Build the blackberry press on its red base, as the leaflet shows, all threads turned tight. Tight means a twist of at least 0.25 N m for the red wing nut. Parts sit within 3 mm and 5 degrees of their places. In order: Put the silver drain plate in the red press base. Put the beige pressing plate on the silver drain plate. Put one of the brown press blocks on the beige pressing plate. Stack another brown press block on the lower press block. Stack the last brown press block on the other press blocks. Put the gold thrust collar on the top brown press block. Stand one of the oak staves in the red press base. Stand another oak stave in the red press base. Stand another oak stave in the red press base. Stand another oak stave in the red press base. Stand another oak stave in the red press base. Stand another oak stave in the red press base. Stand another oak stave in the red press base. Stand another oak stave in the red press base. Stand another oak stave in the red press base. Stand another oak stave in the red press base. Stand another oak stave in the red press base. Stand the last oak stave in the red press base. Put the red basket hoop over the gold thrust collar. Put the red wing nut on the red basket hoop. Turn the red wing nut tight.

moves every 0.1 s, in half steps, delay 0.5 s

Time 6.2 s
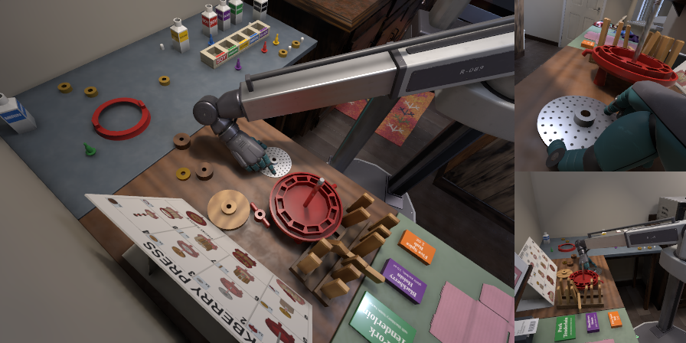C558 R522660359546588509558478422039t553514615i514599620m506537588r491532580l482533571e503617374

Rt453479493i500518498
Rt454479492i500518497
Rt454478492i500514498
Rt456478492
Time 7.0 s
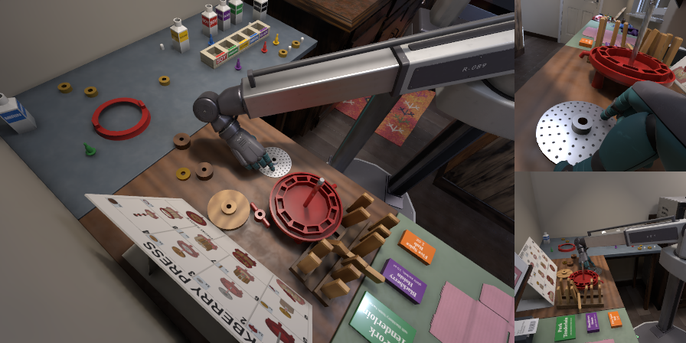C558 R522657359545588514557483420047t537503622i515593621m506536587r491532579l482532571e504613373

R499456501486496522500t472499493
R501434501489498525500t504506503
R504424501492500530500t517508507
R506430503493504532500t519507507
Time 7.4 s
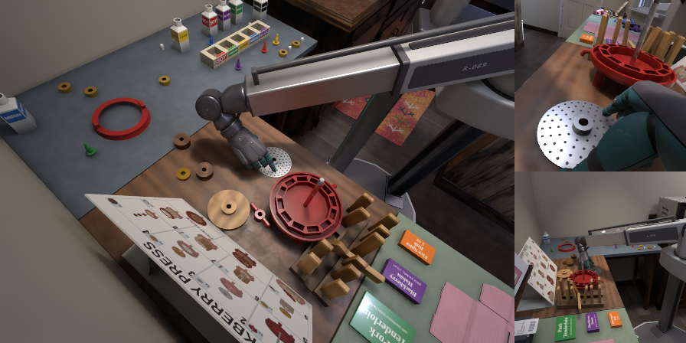C558 R522656359539591515558488420056t526495622i515597620m506536587r491532579l482532571e505611373

R504442501493508532500t512504503
R503448503495512530500t507501501
R502454504496514531500t504500500
R503462505496518529500t503500500
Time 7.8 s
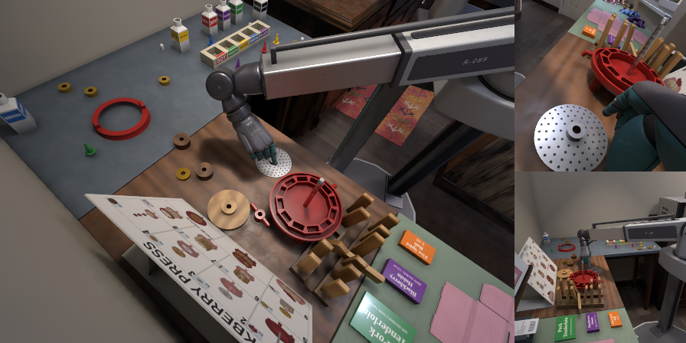C558 R521645359520598509561495421060t496492617i515597620m506536587r491532579l482532571e514596375

R502464507497520527500
R500468508496522526500
R499472510496524523500
R498476511495526520500
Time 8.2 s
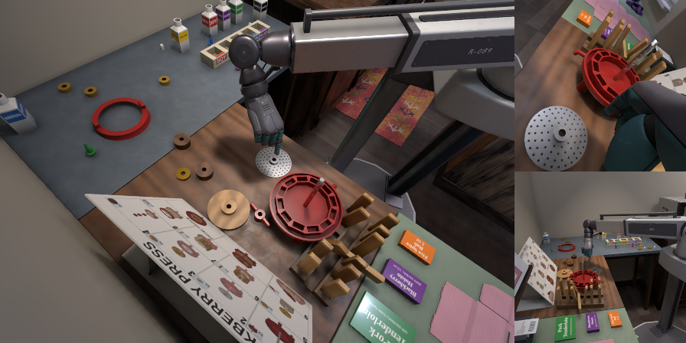C558 R521632360497600504555505417055t513497622i515597620m506536587r491532579l482532571e527579379

R496480513494528519500
R495482512494530516500
R495484512494530513500
R496486510492530509500
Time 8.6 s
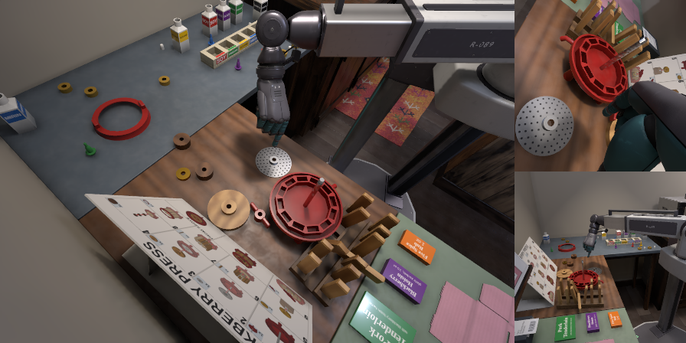C558 R520625362477597503540512409055t515497622i515597620m506536587r491532579l482532571e540571383

R498488509492532503500
R496492507491532498500
R496494504490530493500
R497496503488528489500
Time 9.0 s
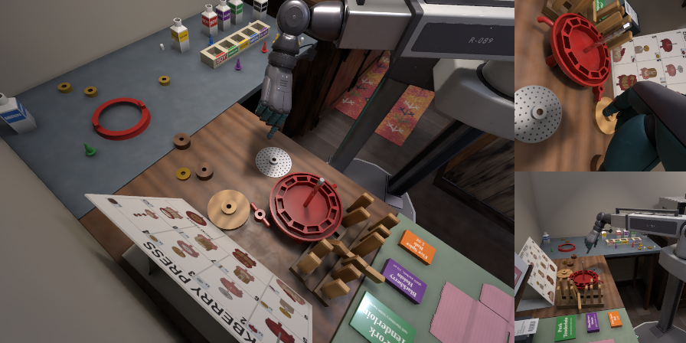C558 R519620365466594505517512402055t515497622i515597620m506536587r491532579l482532571e551567387

R496498502487528488500
R496500502488528486500
R496500502489528485500
R496500502488528486500
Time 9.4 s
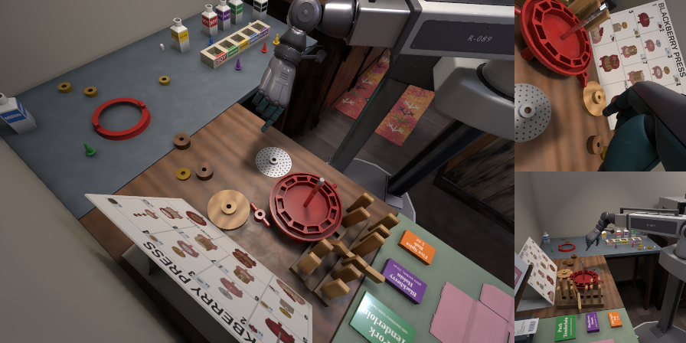C558 R518618368467594507493505400055t515497622i515597620m506536587r491532579l482532571e557566390

R497500503486528485500
R497500503486526485500
R497500503488526486500
R497500503488526486500
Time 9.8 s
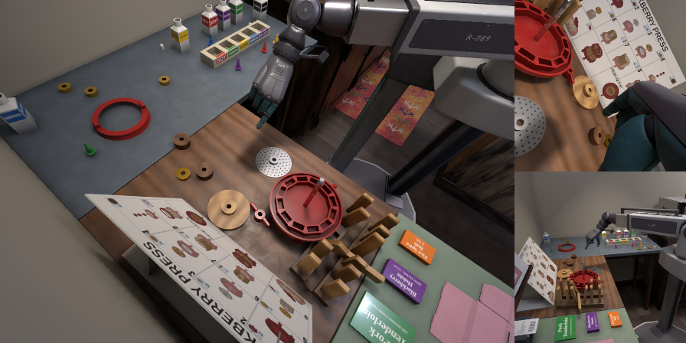C558 R517617369478597504472497404055t515497622i515597620m506536587r491532579l482532571e557567392

R497500503486528485500
R497500503486528485500
R497500503486526485500
R496500502486526485500
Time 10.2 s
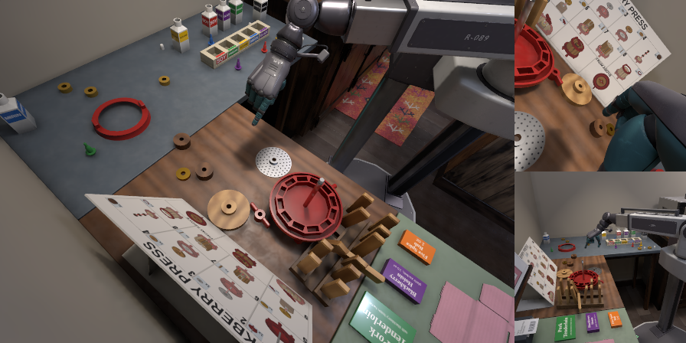C558 R517617369489599497452492413055t515497622i515597620m506536587r491532579l482532571e557567394

R496500502486526485500
R499500501489522488500
R499500501492516490500
R500500500496508496500
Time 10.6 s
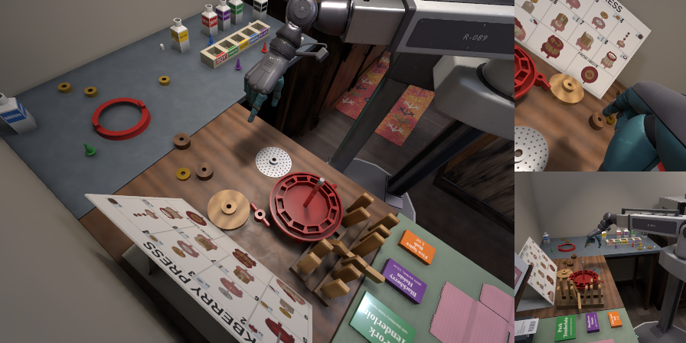C558 R517617370499599488434491426055t515497622i515597620m506536587r491532579l482532571e557568396

hold
R501500499500500500500
hold
hold
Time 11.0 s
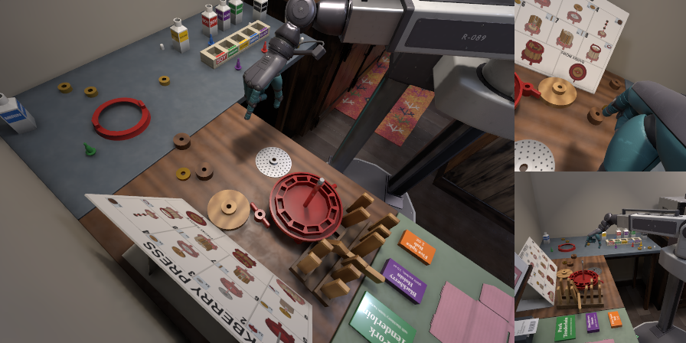C558 R516617371507597478421492439055t515497622i515597620m506536587r491532579l482532571e557569397

hold
R500498497
R500498494
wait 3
R511508491498504496500t500503500i500497501
R520524481497508495500t500507500i500494501
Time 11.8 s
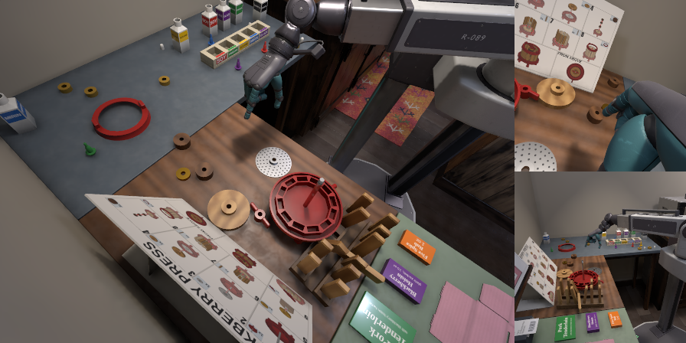C558 R516617371508597477419492441055t515497622i515597620m506536587r491532579l482532571e557570398

R527550476494512492500t500510500i500491502
R530572473494514489500t500511500i500490502
R530578473492514488500t500510500
R528576474492516488500t500508500i500492501
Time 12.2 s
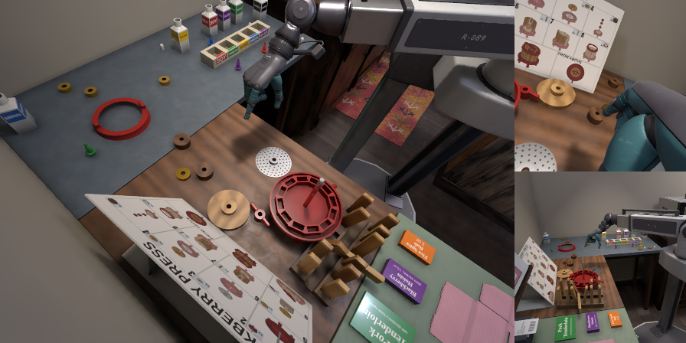C558 R516617370508597476419492442055t515497622i515597620m506536587r491532579l482532571e557570398

R527574476491516489500t500506500
R526576477491516489500t500505500i500496500
R520564483494512492500t500505500
R512546489497508495500i499498500
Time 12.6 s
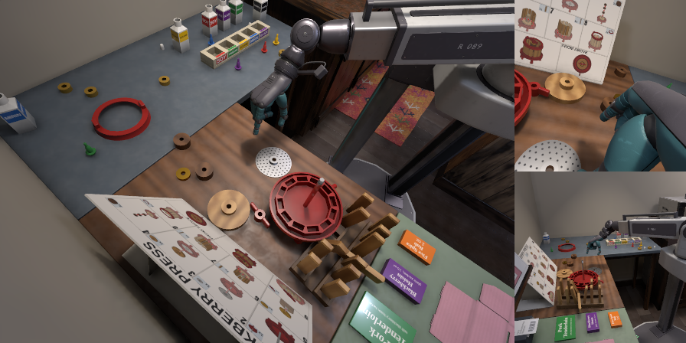C558 R523630365513595471414496450039t515508622i515587623m506536587r491532579l482532571e562578394

R505524494t500499500i499496500
R503506497499502499500t500499500
Rt500501500i500499500
Ri500499500
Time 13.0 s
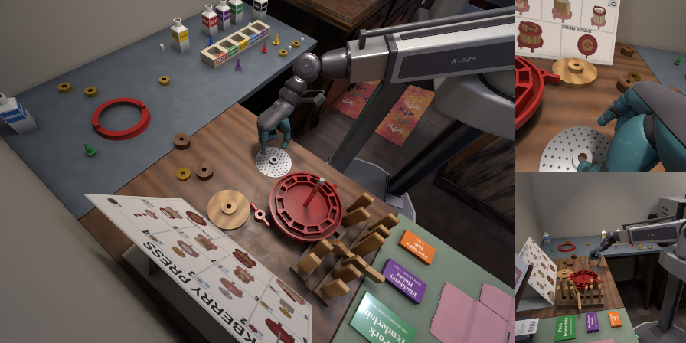C558 R528646360517591463408501460027t515516622i516580623m506536587r491532579l482532571e567593391

hold
hold
R500502497
R499504499
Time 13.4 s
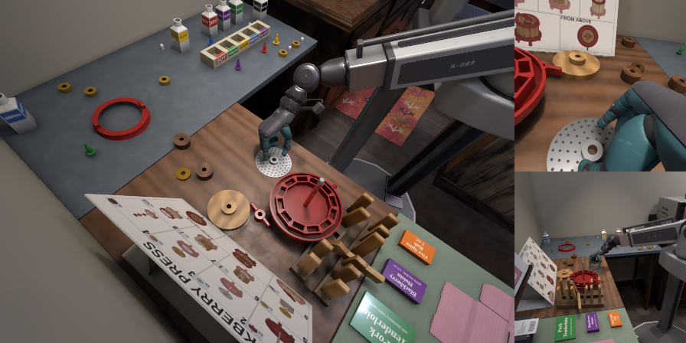C558 R529651359517590460407502463025t515517622i515577623m506536587r491532579l482532571e568598390

R500504500
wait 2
R500510497t500499500i500495500
R500520497t500503500i500491500
R497520497501500501500t500504500i500491500
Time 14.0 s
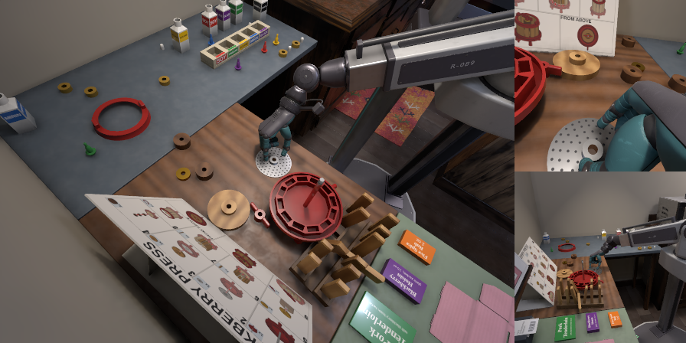C558 R529651359517590461407502463023t515519622i515577623m506536587r491532579l482532571e568598390

R497518497i500492499
R500512497t500504500i501493499
Rt500504500
Rt499504500i500499500
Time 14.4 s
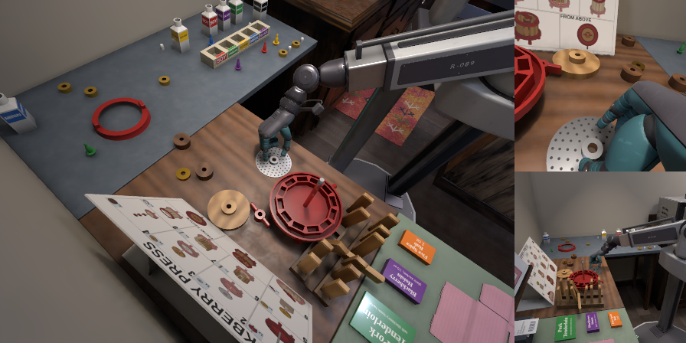C558 R530652359517590461407502463022t515519622i515576623m506536587r491532579l482532571e568599390

Rt499505500i499505501
Rt499506500
Rt499506499
Rt499507499
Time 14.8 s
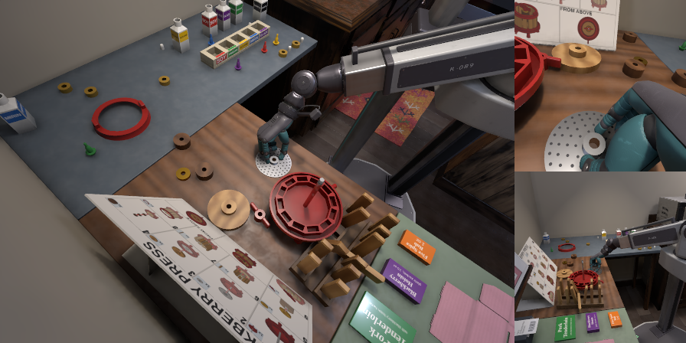C558 R529656359517591461407501463013t516522622i515565622m506536587r491532579l482532571e568602390

R500502497500500500500t499503499i500497500
Rt500512497i502486498m500499498r500499497l501500498
Rt502521492i504476494m501498496r500499496l501499496
Rt501521492m501498496r500499496
Rt501518494i503482496m501498496r500499496l502499496
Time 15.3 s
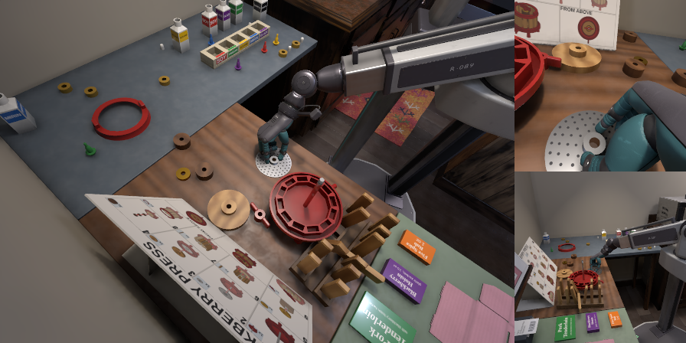C558 R529656359517591461407502463011t516526622i515569623m506536587r491532579l482532571e568602390

Rt500511497i501488498m500498496r500499496l502500496
Rm500498496r500499496l501500496
Rm500499496r500499496l501499496
Ri501489498m500499496r500499496l501498501
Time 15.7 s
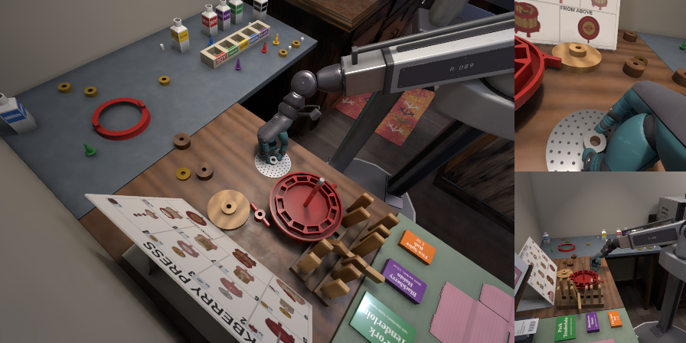C558 R529656359517591461407502463005t516529621i516565623m506535584r491531577l482532568e568602390

Rt501512496
hold
hold
hold
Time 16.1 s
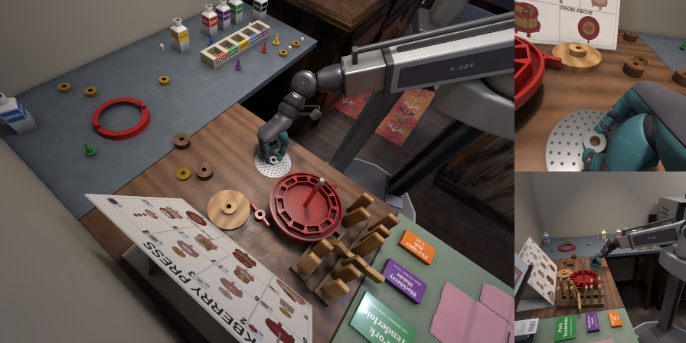C558 R529656359517591461407502463004t516529622i516565623m507532579r491530573l484531563e568602390

Rt500512496
hold
hold
hold
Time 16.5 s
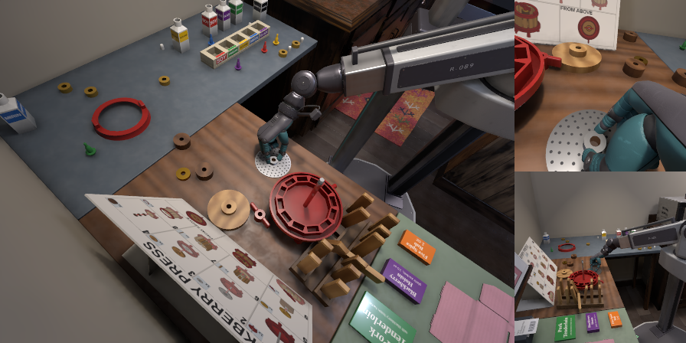C558 R529656359517591461407502463004t516529622i515565623m507532576r492529572l484529563e568602390

hold
R499480499500498500500
R500458497500496500500
R501434496500492500500
R501414493500488500500
R504404487500484500500
R506402481500480500500
R508404473500480500500
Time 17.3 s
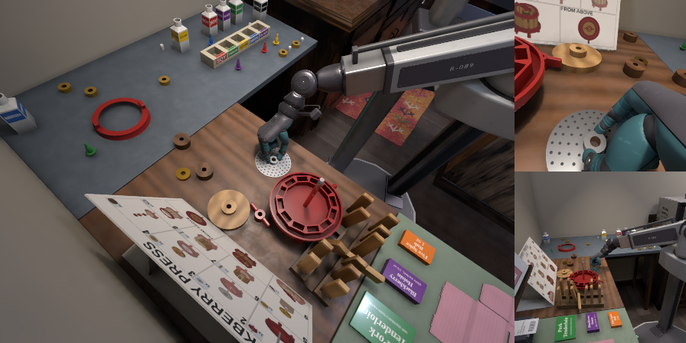C558 R529655359517590461407502463004t515529621i515565623m507532576r492529572l484529563e568601390

R512406463499482499500
R519414452499480499500
R522422442497480500500
R526436432497482500500
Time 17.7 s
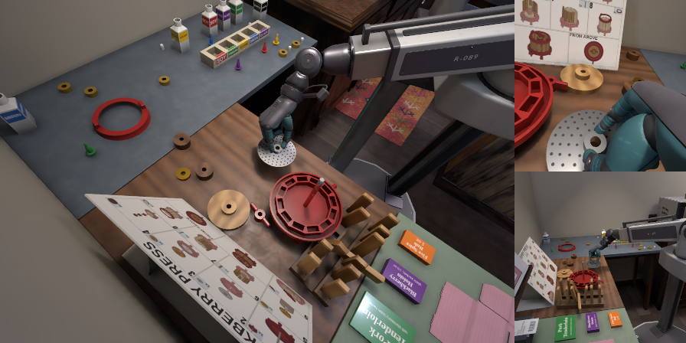C558 R530637358520591463411502455004t515529621i515565623m507532576r492529572l484529563e566587390

R529452426499482499500
R531462420499482499500
R534472417499482499500
R534480415499482499500
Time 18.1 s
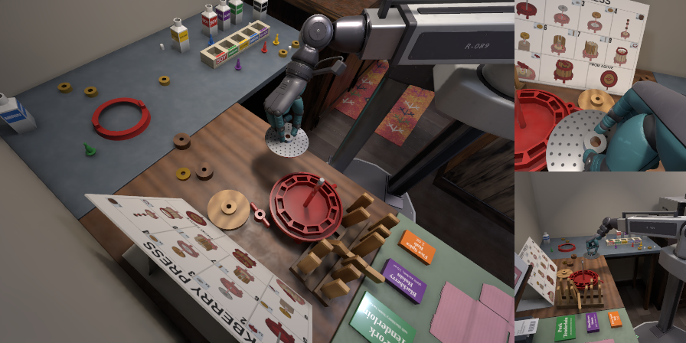C558 R533617351526591467419502442004t515529621i515564623m507532576r492529572l484529563e565570385

R533492419500484500500
R525508439500488500500
R515520462497490500500
R505516483
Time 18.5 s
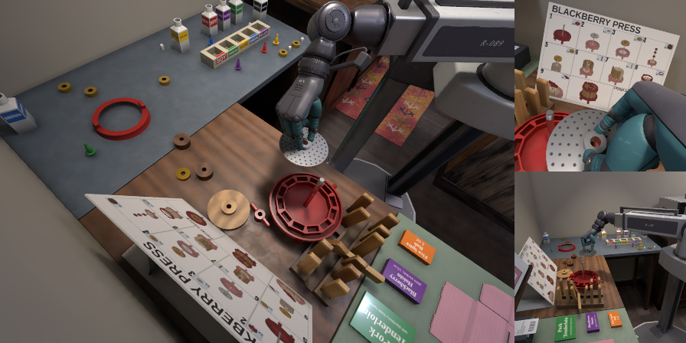C558 R539606335530591470428502431004t515529621i515564623m507532576r492529572l484529563e567561373

R500506494
hold
hold
R500502497
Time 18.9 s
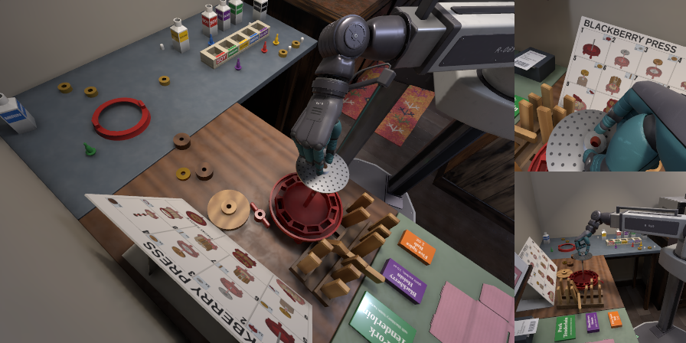C558 R547604319534591475436502423004t515529621i515564623m507532576r492529572l484529563e569560360

R501506499503500500500
R501510499
R501510499504500501500
R501510499
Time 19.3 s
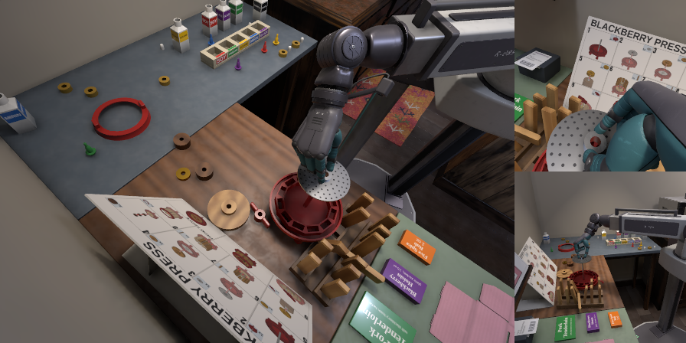C558 R547606317534590474438501421004t515529621i515564623m507532576r492529572l484529563e569562359

R500510497
R499510499
R499510499
R500508497
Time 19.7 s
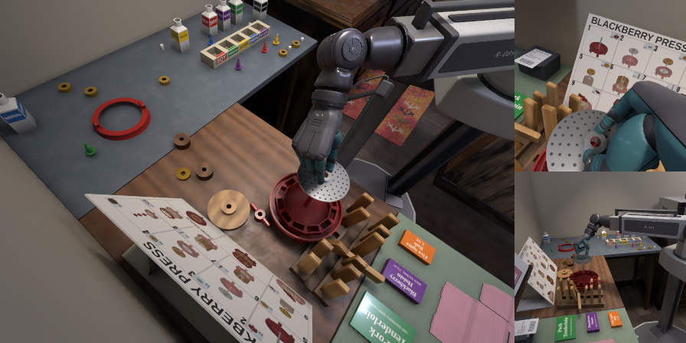C558 R547608317535591475438502421004t515529621i515564623m507532576r492529572l484529563e569563359

hold
hold
R500502500
R500522500
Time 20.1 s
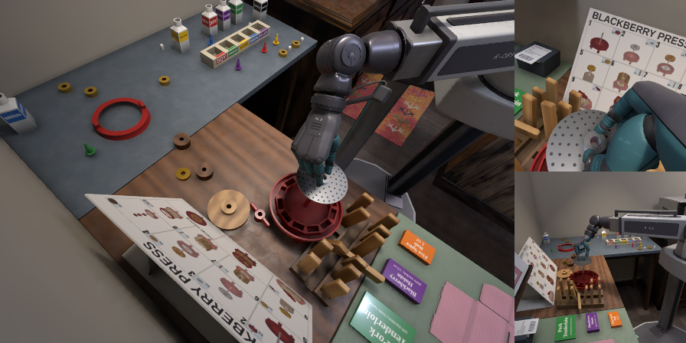C558 R547610317534591476438503421004t515529621i515564623m507532576r492529572l484529563e569564358

R500544497
R500562497
R500572497
R501578499
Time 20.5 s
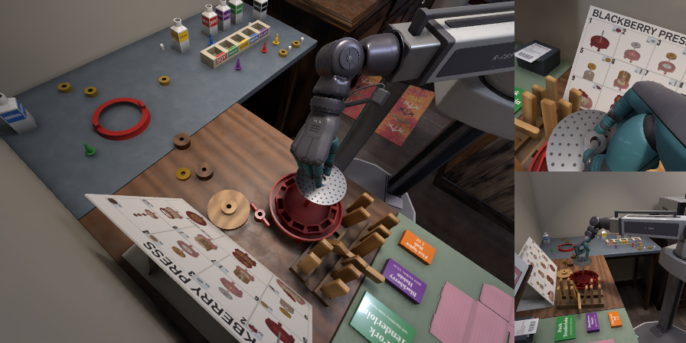C558 R547611317534591476438503421004t515529621i515564623m507532576r492529572l484529563e569565358

R501576499499500501500
R500568500
R500558500
R501542499
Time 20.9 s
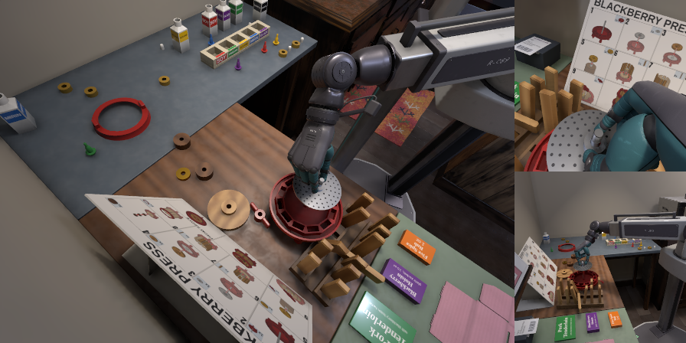C558 R547620317534591476438503421004t515529621i515564623m507532576r492529572l484529563e569572358

R500526497
R501512499
hold
hold
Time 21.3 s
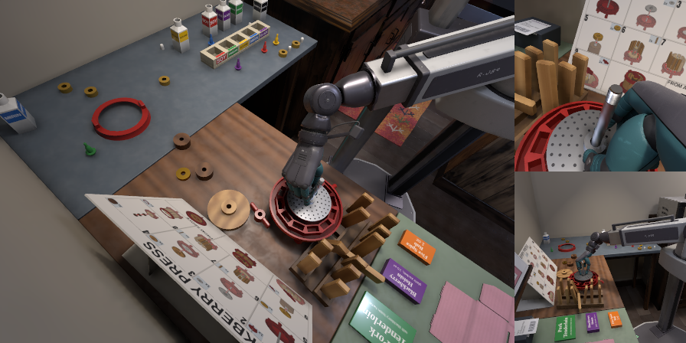C558 R547637317534591475438502421004t515529621i515564623m507532576r492529572l484529563e568586359

hold
R500500500
R497500506
R498500509
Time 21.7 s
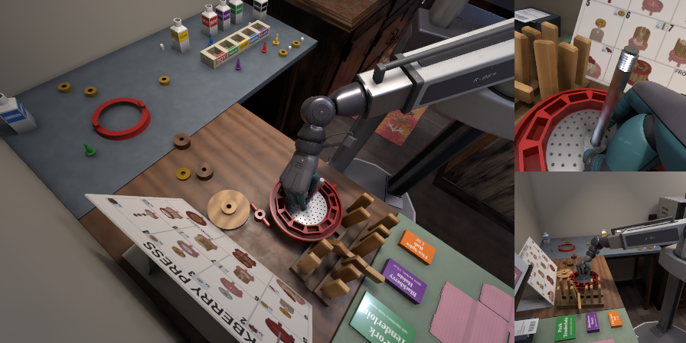C558 R548644317534591475438502421004t515529621i515565623m507532576r492529572l484529563e568592359

R496500510l499500502
R495500514t500510497
R494498516
R495498517t499507497i502486497
R497500516t499504499l501500501
R499500513t501504499
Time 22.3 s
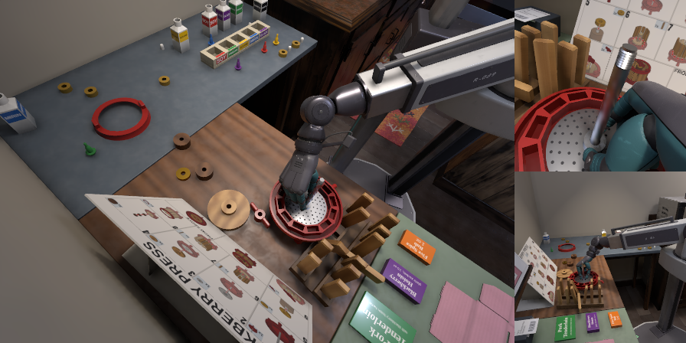C558 R547644318534591475438502421004t516530621i515566623m507532576r492529572l484529563e568592359

R500500508
R499500507t501503499i501494499
hold
R500500500
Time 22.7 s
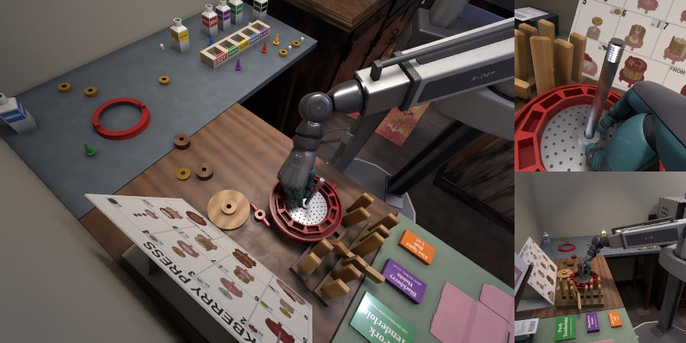C558 R546644321533591475438502422000t516537619i515566623m507532576r492529571l482529563e567592361

hold
R499496501507504501500
R497494506514510505500
R497498506517512505500
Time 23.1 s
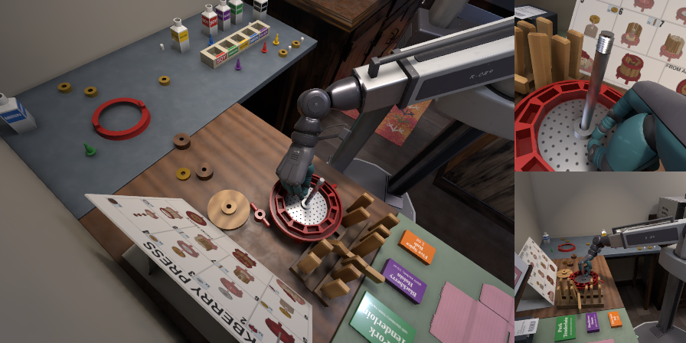C558 R546644323534591475438502421000t516540618i517555620m507532576r492529571l482529563e566592363

R497500506519510503500
R497500506520510505500
R497500506520512505500
R497500506519510503500
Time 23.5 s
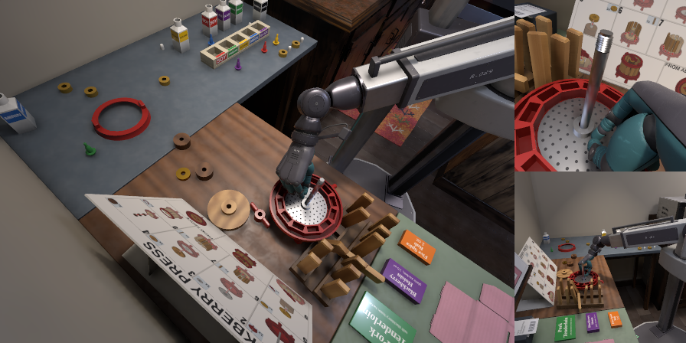C558 R545643324533591477437503422000t517541618i517554621m507532576r492529571l482529563e567591363

R497500506514508502500
R498500509
R496500510503500500500
R496500510
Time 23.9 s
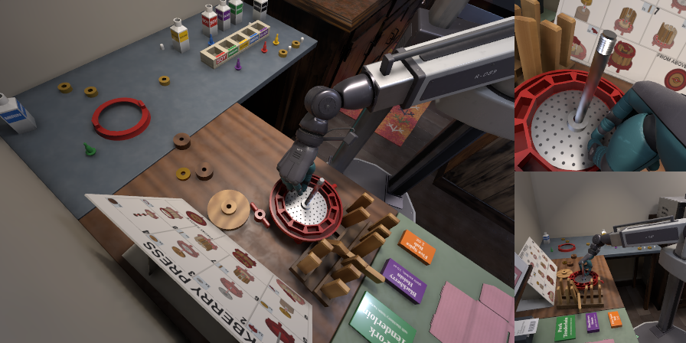C558 R545643326528595487431511429000t517541618i517554621m507532576r492529571l482529563e570587360

R496500510
R496500510t497499500
R495502512
R495502512
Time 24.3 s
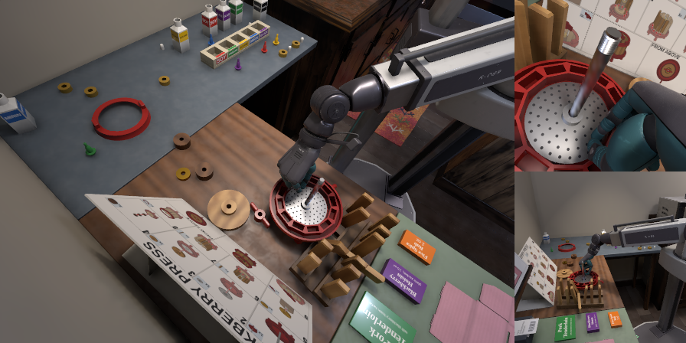C558 R544643328526596495426517435000t517541618i517554621m507532576r492529571l482529563e572585357

R495502514
R494502516
R492502517
R491502519
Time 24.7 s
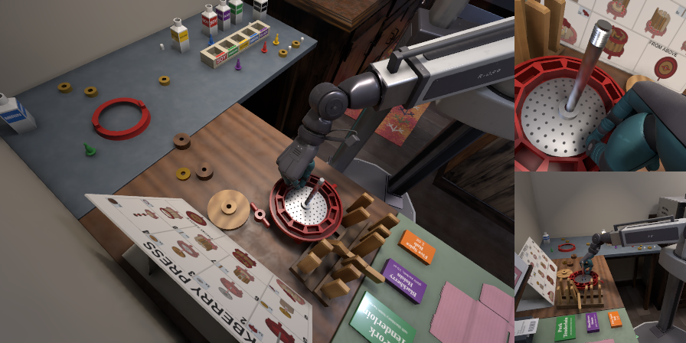C558 R544643330527596496426517435000t521544617i517555621m507532576r492529571l482529563e571585359

R491502522500500500500
R491502522
R490502523
R490502523
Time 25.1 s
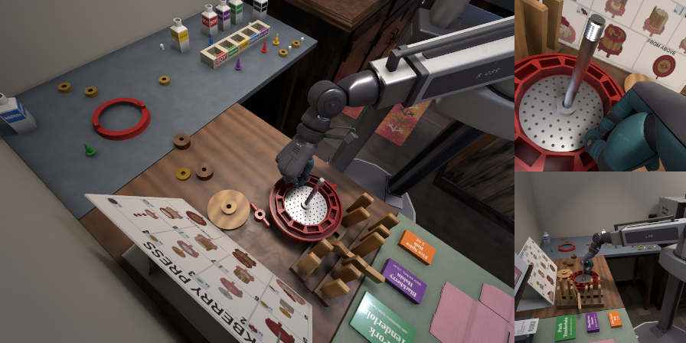C558 R543643332527596495426517435000t525547615i517556621m507532576r492529571l482529563e571585360

R490502523
R491502522
R491502522
R490502523
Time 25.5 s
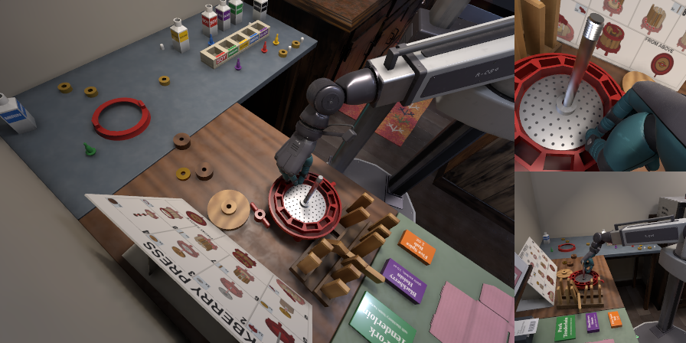C558 R543643334527596495426517434000t525547615i517556621m507532576r492529571l482529563e570585362

R490502523
R491502525
R490502526
R489502525
